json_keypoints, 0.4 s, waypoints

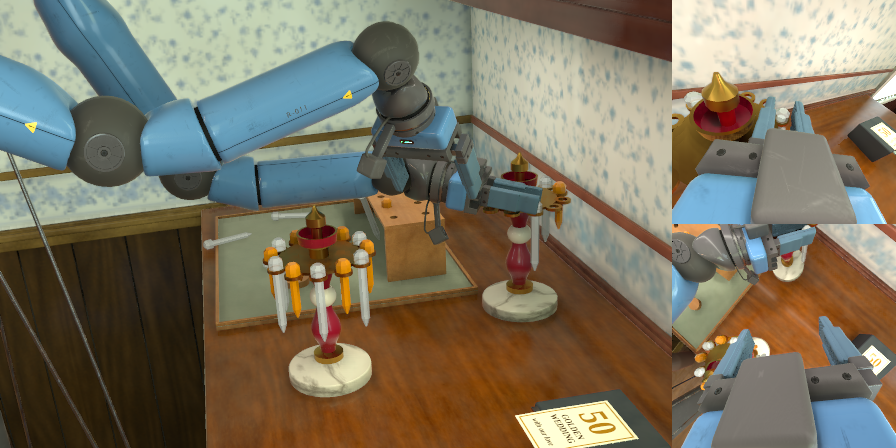R 615 254 301, 8 54 -84, 99 -14 0, 94. L 710 444 212, 98 3 -17, 3 -100 1, 26. Base. Camera 897 -709 637, -38 85 -36, 92 38 -8
{"right": {"points": [605.8, 189.5, 401.8, 558.9, 262.0, 300.8, 671.8, 245.9, 301.2]}, "left": {"points": [591.3, 440.5, 232.7, 710.3, 421.7, 212.4, 708.7, 467.3, 212.1]}, "base": [0.0, 0.0, 0.000]}

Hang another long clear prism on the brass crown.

{"right": {"points": [605.7, 189.6, 401.8, 558.9, 262.2, 300.9, 671.7, 246.0, 301.2]}, "left": {"points": [585.5, 440.8, 233.8, 704.6, 417.3, 213.4, 702.8, 472.1, 213.0]}, "base": [-0.2, -0.2, 0.000]}
